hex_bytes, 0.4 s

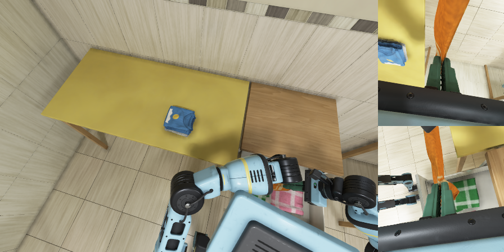R 385 703 74, -53 83 17, 31 0 95, 4. L 198 701 127, -45 88 14, -32 -1 -95, 4. Base. Camera 1787, 0 90 43, 100 1 0

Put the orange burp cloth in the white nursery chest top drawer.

800800800800800800FFF800800800800800800FC17F74807FA
